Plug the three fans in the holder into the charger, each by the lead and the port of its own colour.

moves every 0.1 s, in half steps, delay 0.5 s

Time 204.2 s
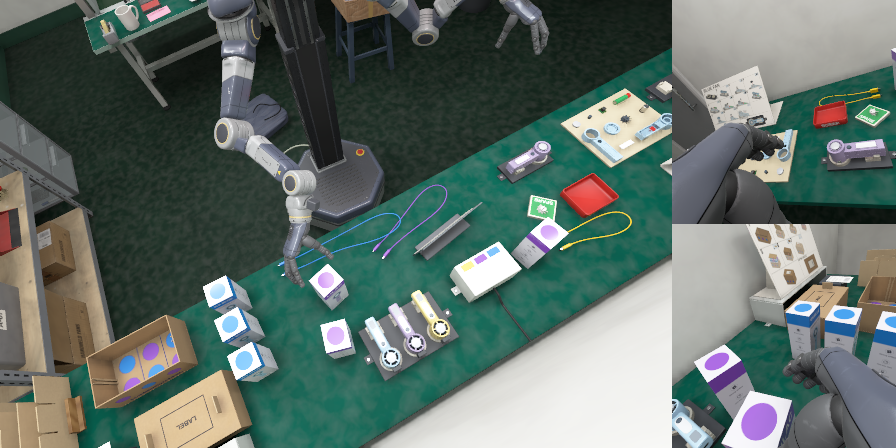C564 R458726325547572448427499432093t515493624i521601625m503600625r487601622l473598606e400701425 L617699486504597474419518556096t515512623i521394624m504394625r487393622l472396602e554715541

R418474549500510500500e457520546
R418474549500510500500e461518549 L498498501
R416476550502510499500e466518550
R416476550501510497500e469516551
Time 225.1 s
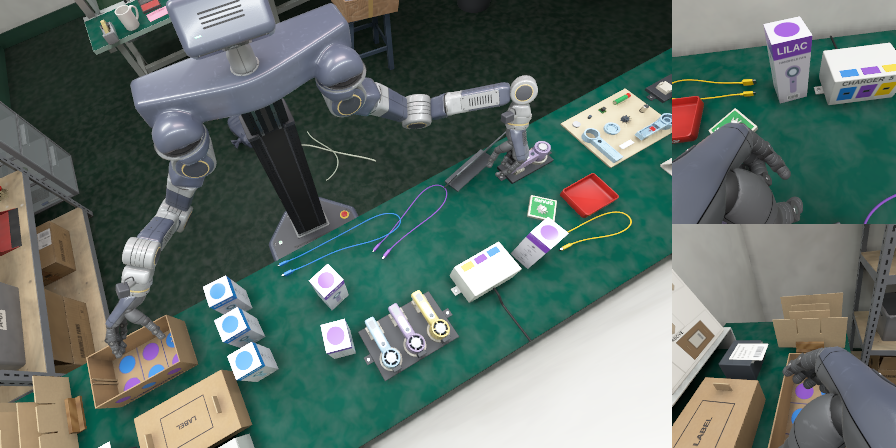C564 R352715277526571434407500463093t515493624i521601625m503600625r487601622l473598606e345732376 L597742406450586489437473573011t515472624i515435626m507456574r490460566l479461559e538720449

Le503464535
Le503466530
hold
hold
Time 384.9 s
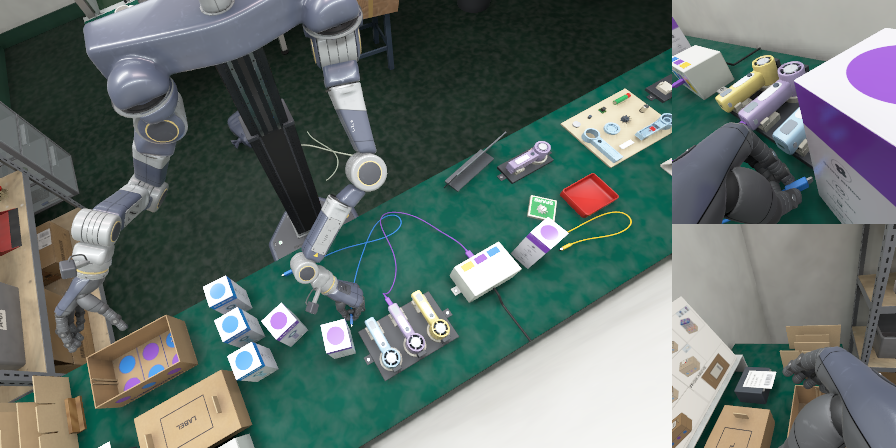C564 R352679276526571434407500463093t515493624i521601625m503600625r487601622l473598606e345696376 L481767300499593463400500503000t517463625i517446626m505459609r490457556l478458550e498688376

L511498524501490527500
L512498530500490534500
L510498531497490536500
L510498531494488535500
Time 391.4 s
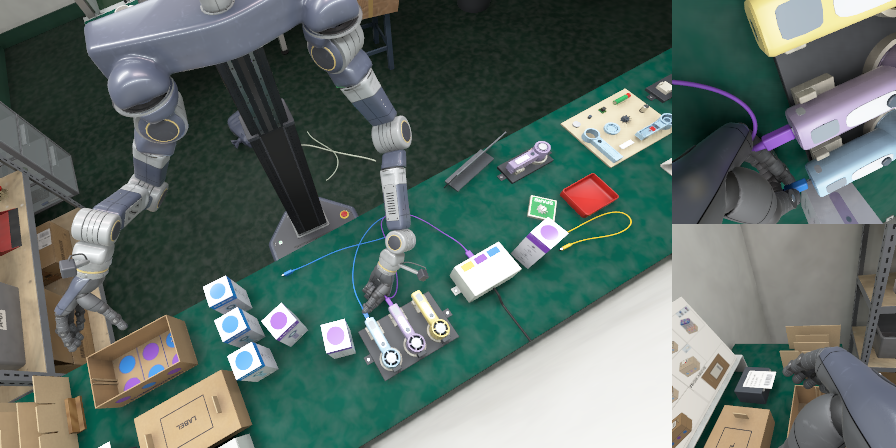C564 R352679277526571434407500463093t515493624i521601625m503600625r487601622l473598606e345696376 L492767305435512425485401498000t516463625i517446626m505459612r490457556l478458550e517702414

hold
L509496491m500497501
L510496490m500497502
L509496488
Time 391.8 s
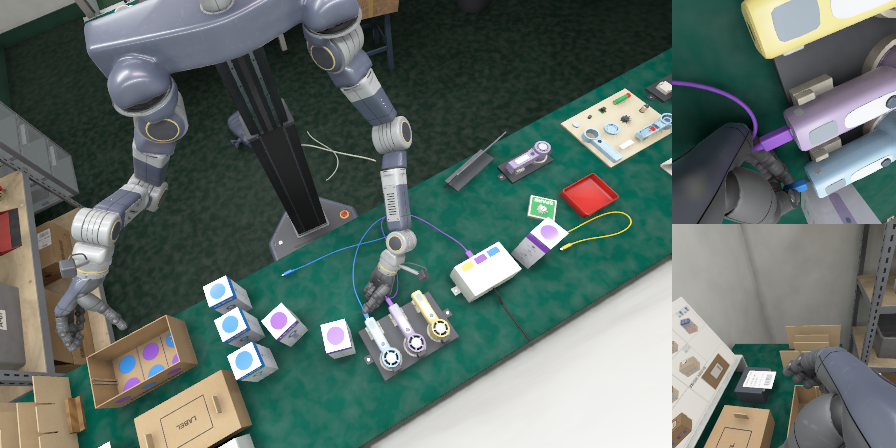C564 R352679277526571434407500463093t515493624i521601625m503600625r487601622l473598606e345696376 L492767304434512425486401497000t515463625i517446626m505459612r490457556l478458550e517702413

L511496487
L513496486
L515496485
hold
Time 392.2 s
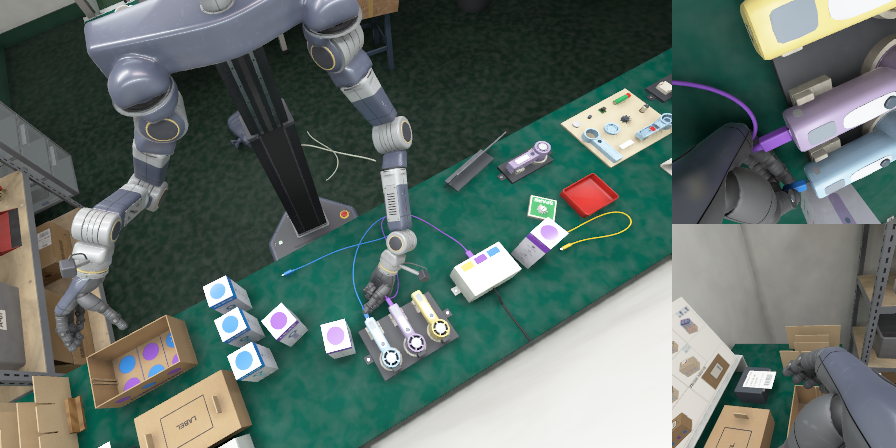C564 R352679277526571434407500463093t515493624i521601625m503600625r487601622l473598606e345696376 L493767304434512426485401497000t515463625i517446626m505459611r490457556l478458550e517701413

Lm500499500
hold
Lm500499501
hold
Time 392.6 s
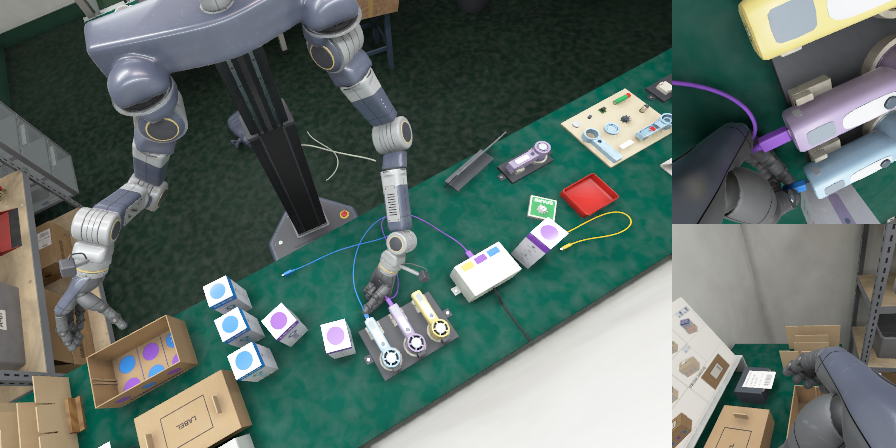C564 R351679277526571434407500463093t515493624i521601625m503600625r487601622l473598606e345696376 L493767304434512426486401497000t515463625i517446626m505459612r490457556l478458550e517701412

Lm500498502
hold
hold
Lm500499501
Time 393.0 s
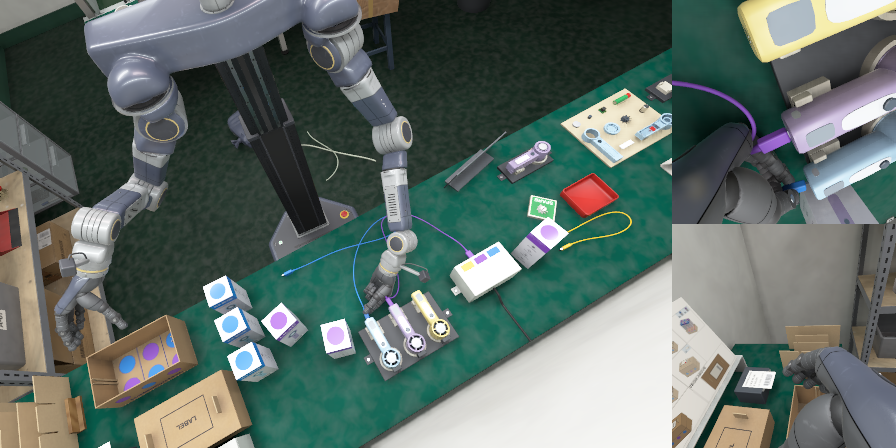C564 R351679277526571434407500463093t515493624i521601625m503600625r487601622l473598606e345696376 L493767304434512426485401497000t515463625i517446626m505459611r490457556l478458550e517701412

Lm500498502
Rt502502501i500501500 Lm500497502
Rt527518502i501511496m501506500r500502500 Lm500496503
Rt553546491i503525488m501523496r499513497l498504498 L504494491m501496503
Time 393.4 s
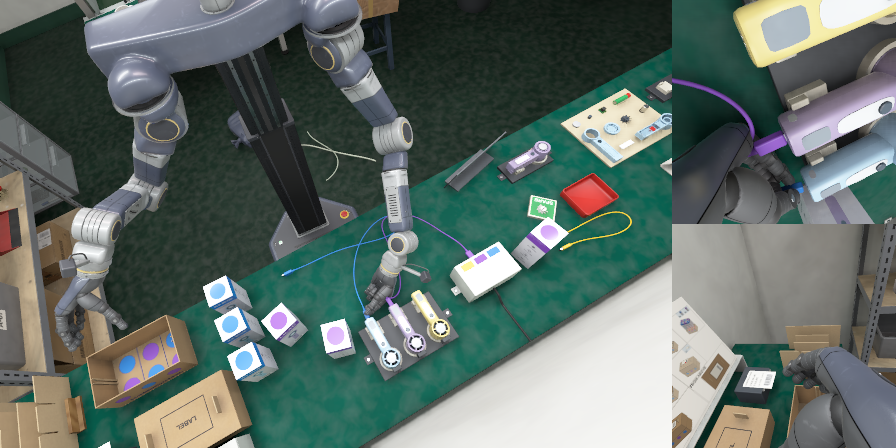C564 R352679277526571434407500463093t515493624i521601625m503600625r487601622l473598606e345696376 L494767303435512425485401497000t516463625i517446626m505460611r490457556l478458550e517701412

Rt556573472i505534479m501534491r497528490l494513492 Li501514495m501495504
Rt526585455i505530477m500539483r496535482l490520486
Rt493569458i503518484m500531481r496529481l489521481
Rt480541475i501508491m500516488
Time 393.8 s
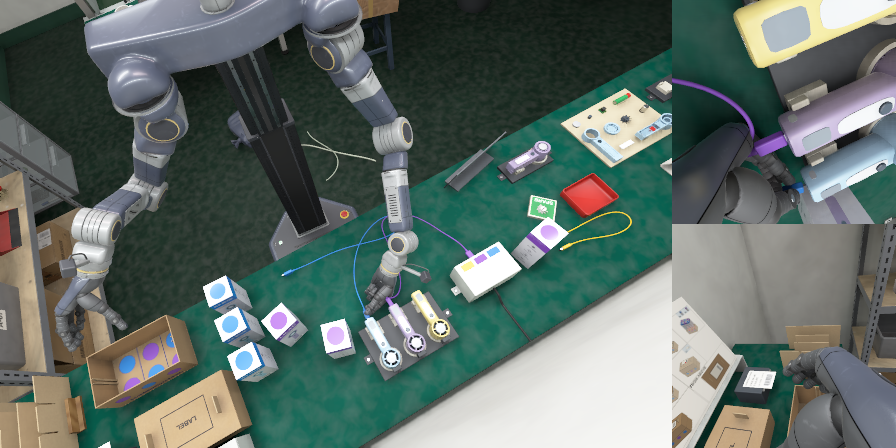C564 R352679277526571434407500463092t517494625i521602625m503601625r487601622l473598606e345696375 L494767303435512425485401497000t515463625i517446626m505459611r490457556l478458550e517701412

Rt489514491i500502498
Rt494498503i495484515m499484511r500497503l499503497
Rt493483511i490452529m499437520r501467518l501487509
Rt483469512i491421526m501402492r505418510l508447514
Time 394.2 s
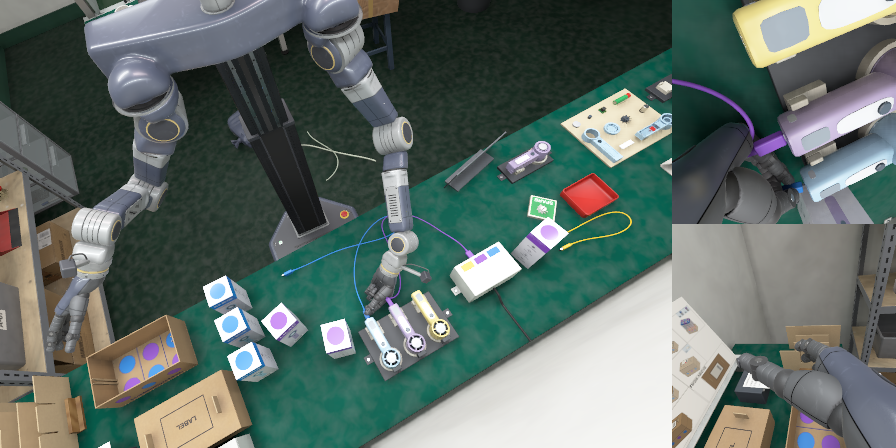C564 R352679277526571434407500463049t578575592i526638603m504641614r484633609l466612597e345696375 L494767303435512425485401497000t515462624i516444627m505459611r490457556l478458550e517701412

Rt473458504i496425512m503414458r507405470l515422489
Rt470462495i500455500m500454451r506433450l514436463
Rt477472493i500484497m500488474l512471458
Rt489486495i500497499m501499492l506496477
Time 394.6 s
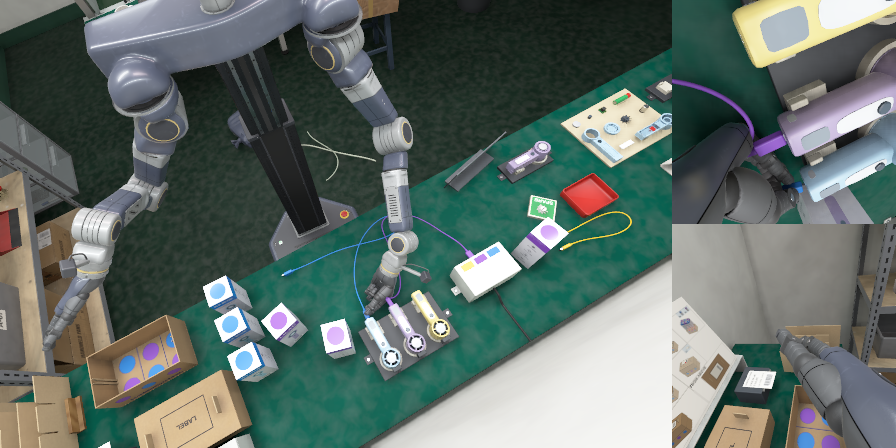C564 R352679277526571434407500464025t560598579i524634607m504642613r483640603l461621588e345696376 L494767303435512425485401497000t515462624i516444627m505459611r490457556l478458550e517701412

Rt494495497i500496499m501500496r500500494l501499493
R508502502501498502500t498499498i500497499r500501496l500500498
R526512506504494507500t499499498l500500499
R548522513506490511500t498499498
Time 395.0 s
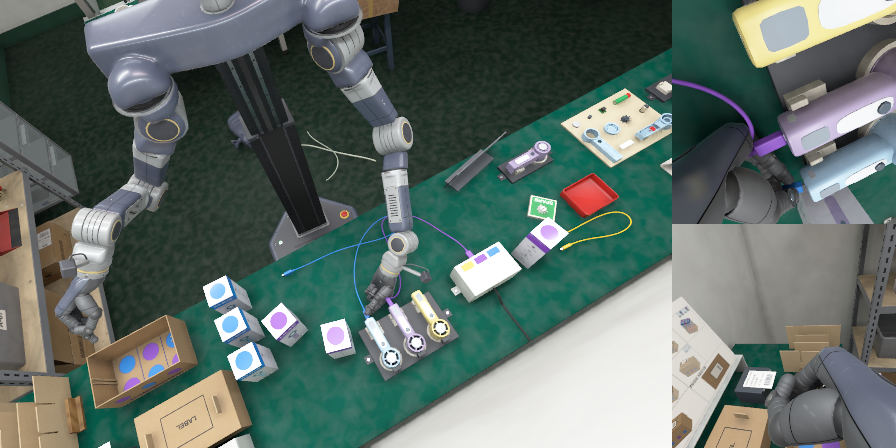C564 R352679277526571434407500463000t531554585i517554626m506544579r490540577l476540574e345696376 L494767303435512425485401497000t515462624i516444627m505459611r490457556l478458550e517701412

R571532518509484516500e518512508
R584538520509482520500e517512507
R587540521509480520500e521514505
R588540523509480520500e522514502
